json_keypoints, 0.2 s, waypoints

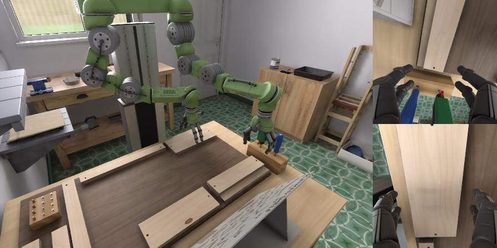R 260 133 61, 0 -1 -100, 100 0 0, 126, tips 18 -81 143, 18 81 143, -18 81 142, -18 -81 143. L 627 248 159, 0 0 -100, -98 -21 0, 88, tips 18 52 147, 18 -52 147, -18 -52 147, -18 52 147. Base. Camera 1021 -424 700, -70 49 -52, 57 82 -1
{"right": {"points": [260.0, 134.3, 180.9, 187.0, 133.4, 60.9, 333.1, 133.5, 60.9], "thumb": [18.4, -80.7, 142.7], "index": [18.4, 80.8, 142.8], "middle": [-18.4, 81.0, 142.5], "ring": [-18.4, -80.8, 142.8]}, "left": {"points": [626.8, 247.6, 278.8, 574.1, 236.7, 158.6, 680.3, 259.0, 159.1], "thumb": [18.4, 52.4, 146.9], "index": [18.4, -52.1, 146.7], "middle": [-18.4, -52.4, 146.8], "ring": [-18.4, 52.2, 146.7]}, "base": [0.0, 0.0, 0.000]}

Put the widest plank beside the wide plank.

{"right": {"points": [259.1, 136.7, 149.2, 185.9, 136.9, 29.3, 332.0, 137.1, 29.2], "thumb": [18.4, -81.2, 142.1], "index": [18.4, 81.1, 142.6], "middle": [-18.4, 81.3, 142.3], "ring": [-18.4, -81.1, 142.6]}, "left": {"points": [626.8, 247.5, 279.1, 574.1, 237.1, 158.8, 681.0, 258.3, 159.5], "thumb": [18.4, 52.6, 146.9], "index": [18.4, -52.5, 146.7], "middle": [-18.4, -52.0, 146.6], "ring": [-18.4, 52.5, 146.7]}, "base": [-0.4, -0.3, 0.000]}
